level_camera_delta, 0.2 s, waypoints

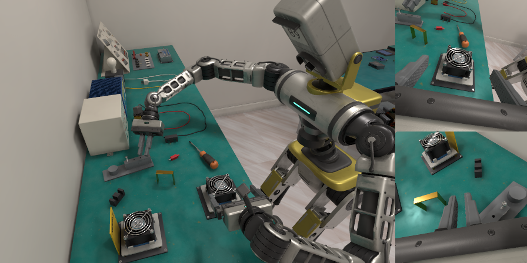R -217 599 693, -13 56 -82, -99 1 16, 14. L 79 556 459, -23 37 90, 97 0 25, 110. Base. Camera 694, -2 59 81, 100 3 0

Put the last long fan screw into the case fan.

R433502532500522500500 L500500499500500500500 B499500500
